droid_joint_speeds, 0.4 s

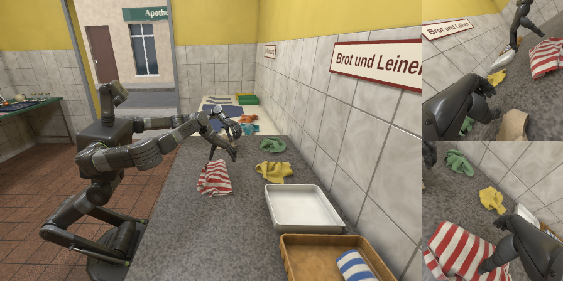R joints 120 28 -97 87 -106 75 -117, 629 -104 104, 0 0 -100, 100 -3 0, 96, tips 15 -10 124, 21 104 124, 4 104 126, -12 105 122, -28 103 103. L joints 90 30 -53 49 112 -64 -55, 718 168 87, 22 -42 -88, -42 77 -47, 32, tips 15 -23 124, 21 -70 125, 4 -70 125, -12 -71 122, -28 -73 109. Torso joints 170. Base. Camera 564 -1005 604, 1 91 -41, 100 -3 -3

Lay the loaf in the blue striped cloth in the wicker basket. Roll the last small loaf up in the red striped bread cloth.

[0.03, 0.13, -0.04, 0.39, -0.27, -0.03, 0.32, 0.00, 0.000, -0.005, -0.001, 0.000, 0.003, 0.000, 0.000, 0.004, 0.000, 0.000, 0.006, 0.001, 0.000, 0.005, -0.003, 0.00, 0.00, 0.00, 0.00, 0.00, 0.00, 0.00, 0.67, 0.000, 0.000, 0.000, 0.000, 0.000, 0.000, 0.000, 0.000, 0.000, 0.000, 0.000, 0.000, 0.000, 0.000, 0.000, 0.000, 0.000, 0.000, 0.000]
